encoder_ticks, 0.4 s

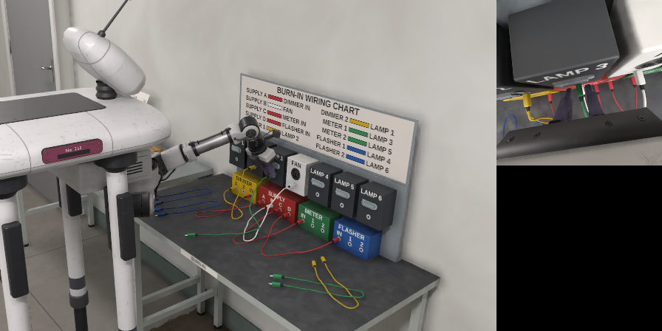R joints -56 81 68 96 -65 -88 -34, 866 112 174, 50 1 -86, 1 -100 -1, 24. Torso joints 593. Camera -460 -1277 922, 62 70 -35, 76 -65 4
1406,2968,2817,3144,1313,1042,1663,24,593

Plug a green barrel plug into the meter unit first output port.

1377,2959,2808,3201,1329,1047,1641,24,593
